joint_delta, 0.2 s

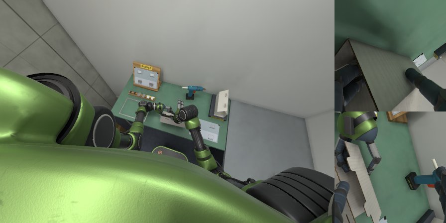R joints -39 -6 117 16 -98 39, 428 68 197, 64 31 -71, 77 -17 62, 126, tips 0 -72 147, 12 74 147, -12 74 146. L joints 18 0 66 86 -82 99, 438 114 38, -4 -78 -62, 67 -48 57, 45, tips 0 31 146, 12 -30 146, -12 -30 146. Torso joints 745. Base. Camera 87 18 928, 39 13 -91, 32 -95 0

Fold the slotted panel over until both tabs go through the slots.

R526538464511479478499t500498499i500500500m500500500 L500503487499499490514t500500499i500472500 B500500500
